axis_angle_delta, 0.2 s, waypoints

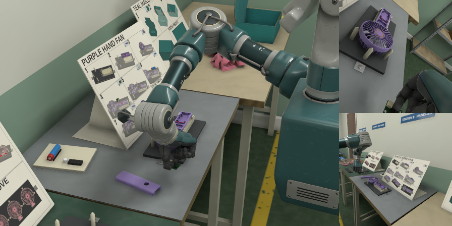R 391 -49 61, -6 -1 -100, -14 -99 1, 0, tips 18 35 106, 19 55 108, 6 43 67, -10 41 59, -22 40 54. Base. Camera -3 941 783, 34 -82 -47, -92 -39 1

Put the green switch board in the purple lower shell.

position: 1.1 -7.8 0.7; rotation: 0.00 0.03 -1.00 25.6; thumb: -0.1 0.2 -0.1; index: 0.0 -0.3 -0.1; middle: 0.0 0.0 0.0; ring: 0.0 0.0 0.1; little: 0.0 0.0 0.0
base: 0.0 -0.1 0.0
